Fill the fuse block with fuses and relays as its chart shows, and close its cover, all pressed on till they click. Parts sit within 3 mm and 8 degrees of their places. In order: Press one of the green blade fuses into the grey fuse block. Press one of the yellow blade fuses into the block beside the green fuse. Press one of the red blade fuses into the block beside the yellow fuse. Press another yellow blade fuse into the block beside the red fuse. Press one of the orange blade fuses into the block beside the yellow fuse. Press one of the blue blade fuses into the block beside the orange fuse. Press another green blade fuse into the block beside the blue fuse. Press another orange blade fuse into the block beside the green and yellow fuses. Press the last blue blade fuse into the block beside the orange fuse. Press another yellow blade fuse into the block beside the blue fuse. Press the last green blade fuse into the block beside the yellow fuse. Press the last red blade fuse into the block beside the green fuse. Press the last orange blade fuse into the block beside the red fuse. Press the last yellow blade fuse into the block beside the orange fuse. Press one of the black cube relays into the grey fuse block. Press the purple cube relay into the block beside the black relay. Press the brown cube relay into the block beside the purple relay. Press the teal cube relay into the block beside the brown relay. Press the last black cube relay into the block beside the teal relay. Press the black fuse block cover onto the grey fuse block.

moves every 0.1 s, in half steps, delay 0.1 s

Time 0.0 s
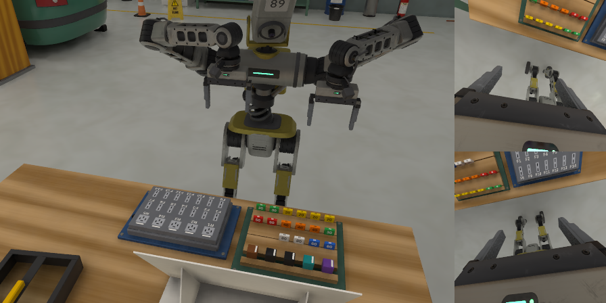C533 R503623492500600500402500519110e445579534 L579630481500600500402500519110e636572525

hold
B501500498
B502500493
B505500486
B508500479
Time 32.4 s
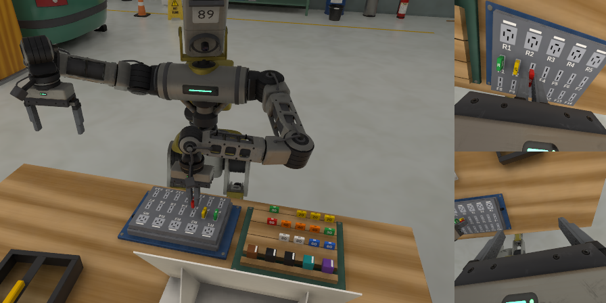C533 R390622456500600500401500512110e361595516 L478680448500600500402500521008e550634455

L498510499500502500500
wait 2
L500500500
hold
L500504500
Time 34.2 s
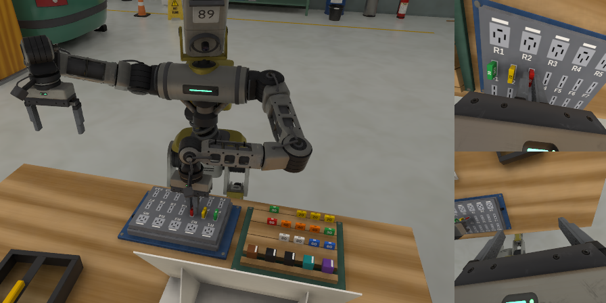C533 R390622457500600500401500512110e361595516 L478687448500600500403500523008e549638456

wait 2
L500510500
L500502500500500500513
L500500500
hold
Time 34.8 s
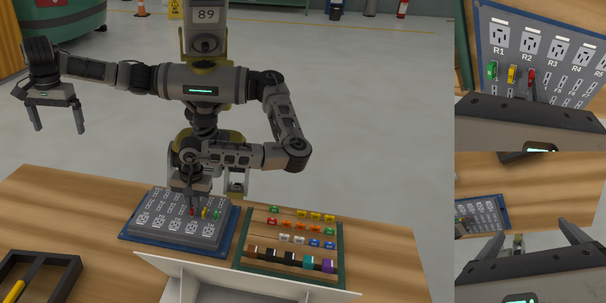C533 R390623456500600500401500512110e361595516 L478687448500600500403500523021e549639456

hold
L500498500
L500490500
L500480500
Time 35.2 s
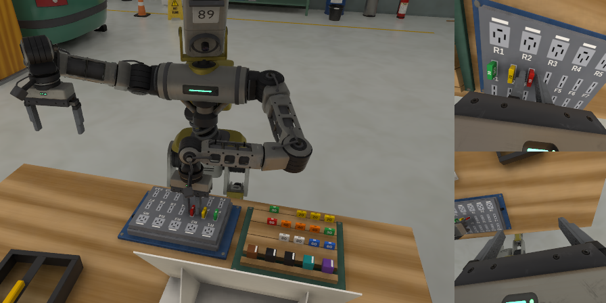C533 R390622456500600500401500512110e361595516 L478687448500600500403500523021e549638456

L500466500
L502458501
L513464500500492500500
L529476500501484498500
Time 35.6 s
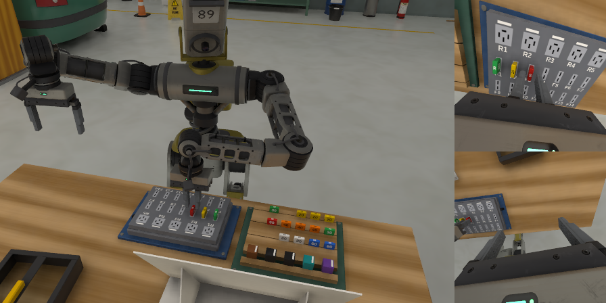C533 R390622456500600500401500512110e361595516 L478680448499600500403500523021e549635455

L554486501500472500500e550490509
L576492504500458500516
L601496505500446500500
L615498505500438500500
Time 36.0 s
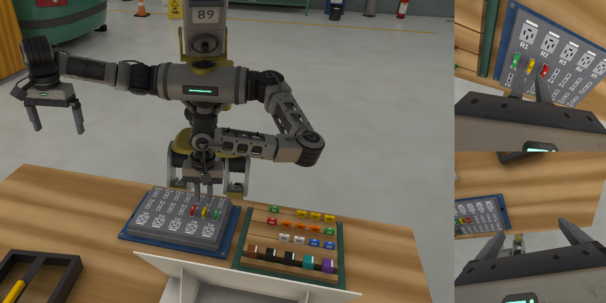C533 R390623456500600500401500512110e361595516 L489676449500600500400500502035e559634457

L622500505502434501500
L624500506502434501500
L623500508501434498500
L623500508501432498500
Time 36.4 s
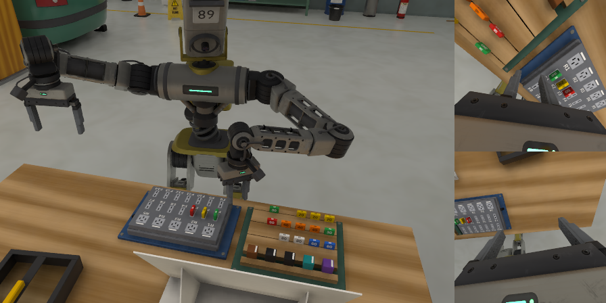C533 R390622456500600500401500512110e361595516 L514676450499600500410499456037e583633469

L622500505502432501500e586470595
L622502505502434501500e575466600
L611504504501440498500e560468593
L599508505501448498500
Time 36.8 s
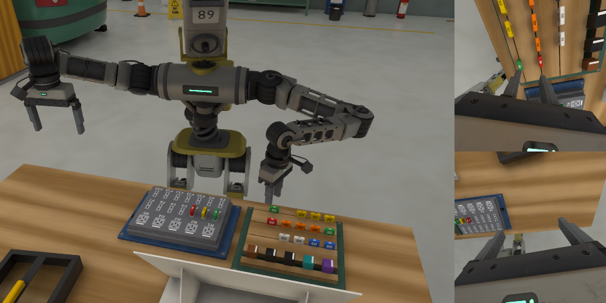C533 R390622456500600500401500512110e361595516 L541676451499600500443500418037e602628490

L578516505501458498500
L558528503500468500500
L537540501500480500500
L523544501500488500500
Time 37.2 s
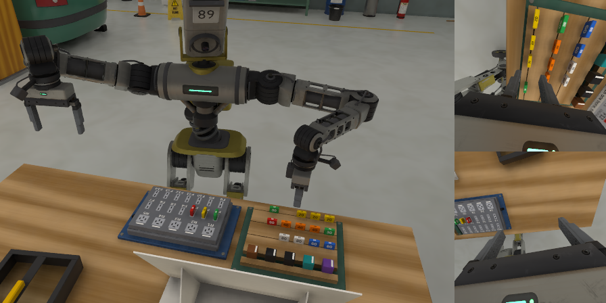C533 R390622457500600500401500512110e361595516 L558680453500600500472500404037e608623504

L510530501
hold
hold
L498500499
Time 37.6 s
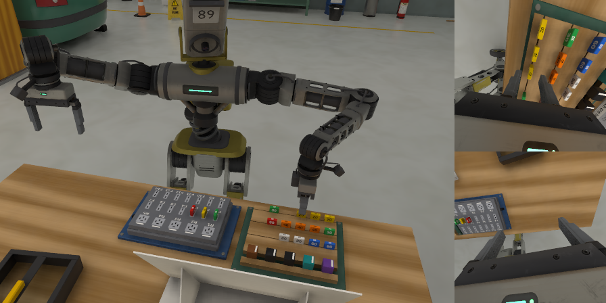C533 R390622456500600500401500512110e361595516 L561686453500600500478500403037e609623506

L498504499
L500518500
L500532500
L500534500
L500528500500500500463
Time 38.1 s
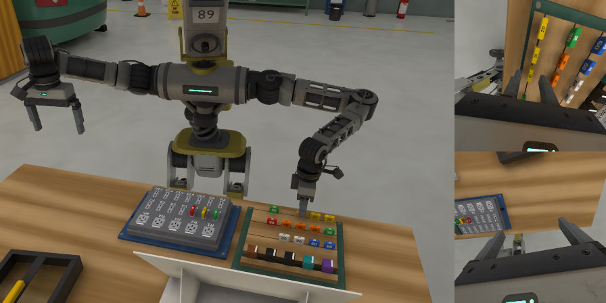C533 R390622456500600500401500512110e361595516 L561689453500600500477500403037e609624505

L500516500
L500506500
hold
L500500500
L500488500
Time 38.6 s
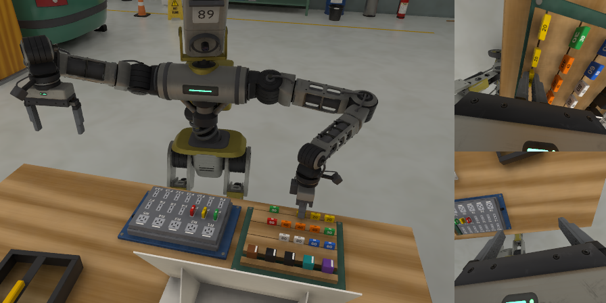C533 R390622457500600500401500512110e361595516 L561693452500600500477500403008e609625505

L500472500
L500452500
L498440499500502500500
L485438500500508500500
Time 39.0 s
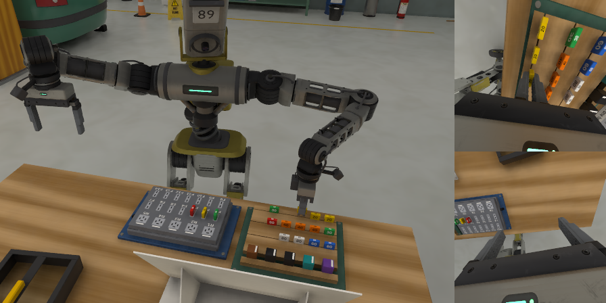C533 R390622456500600500401500512110e361595516 L561687452500600500478500403008e609624506

L468444501501516498500
L442458499501528498500
L415470498500540500500
L390482496500554500500e451526406
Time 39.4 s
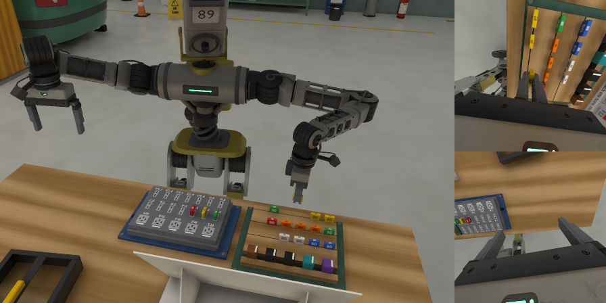C533 R390622457500600500401500512110e361595516 L554676452500600500466500406008e607624501

L373492498500562500500e434524393
L365498497500566500500
L363500497500566500500
L363500497499566502500
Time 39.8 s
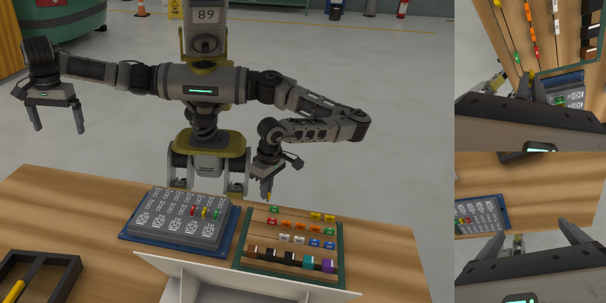C533 R390623456500600500401500512110e361595516 L528673452500600500429500430008e594630479

L363500499499568502500
L363500499500568500500e378488428
L365500497500566500500e376472440
L376502496499560502500e387480458
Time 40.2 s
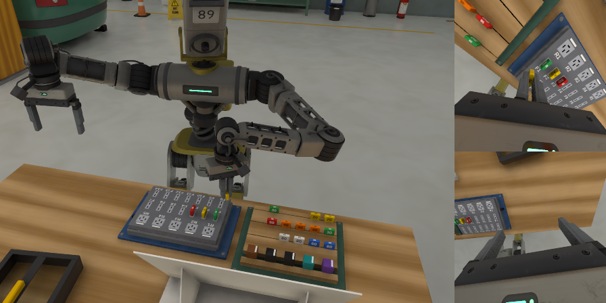C533 R390622456500600500401500512110e361595516 L499673451501600500404501473008e568632460

L390508498499552502500
L413516499499542502500
L435526499499532502500
L459538498499520502500
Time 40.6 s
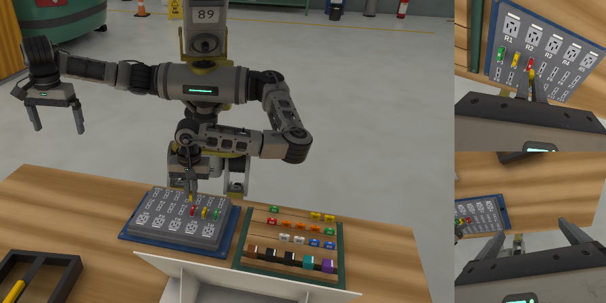C533 R390622456500600500401500512110e361595516 L475675451501600500401501512008e546630454

L478544498499512502500
L490530499
hold
hold
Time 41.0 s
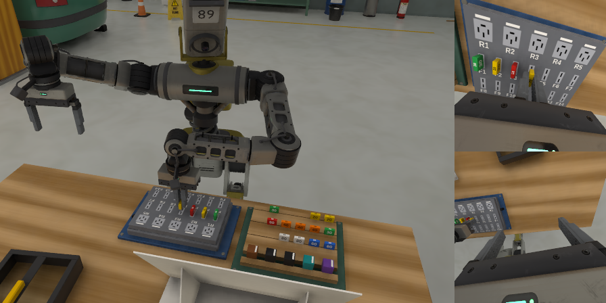C533 R390622456500600500401500512110e361595516 L469683450500600500403500523008e541633454

hold
L500502500
L500506500
L500510500
L501510498
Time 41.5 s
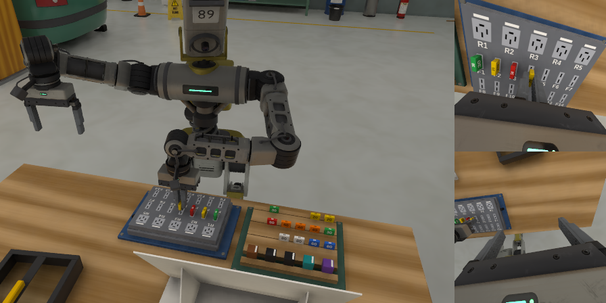C533 R390622456500600500401500512110e361595516 L469683450500600500403500522008e541634454

L501510498
L500512500
L500514500
L500516500
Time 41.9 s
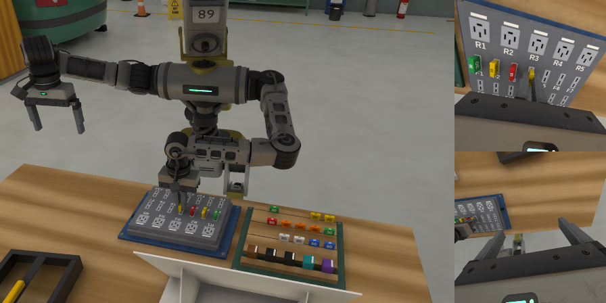C533 R390622457500600500401500512110e361595516 L469685450500600500403500522008e541635454

L500516500
L501518498
L501522498
L501526498
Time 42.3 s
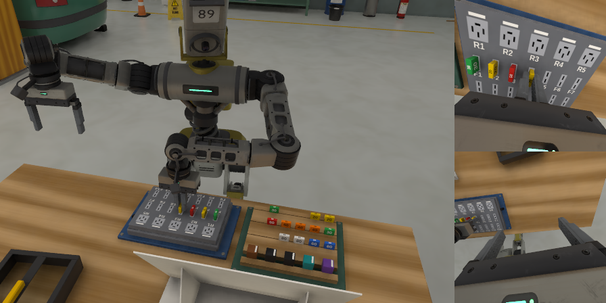C533 R390622457500600500401500512110e361595516 L469686450500600499403500523008e541635454

hold
L500520500
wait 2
L501510498
L500502500500500500513
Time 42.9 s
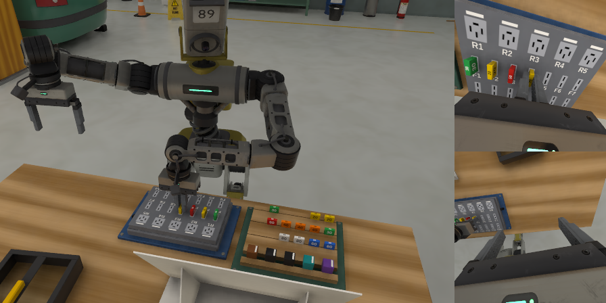C533 R390622457500600500401500512110e361595516 L469687450500600500403500523008e541636454

L500500500
hold
hold
L500498500
